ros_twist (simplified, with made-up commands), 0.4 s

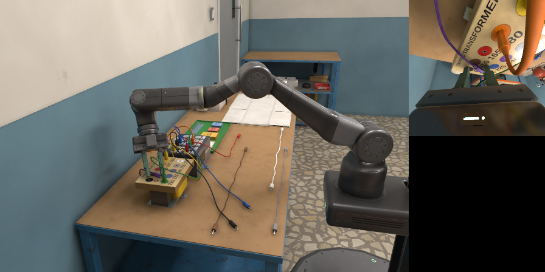R 717 248 111, -30 49 -82, -85 -53 0, 35. Base. Camera 294 1139 628, 25 -89 -38, -96 -26 -3

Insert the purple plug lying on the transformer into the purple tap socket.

twist: {linear: {x: 0.000, y: 0.000, z: 0.000}, angular: {x: 0.00, y: 0.00, z: 0.00}}
gripper: {position: 0.000}
cmd_vel: {linear: {x: 0.000, y: 0.000}, angular: {z: 0.000}}
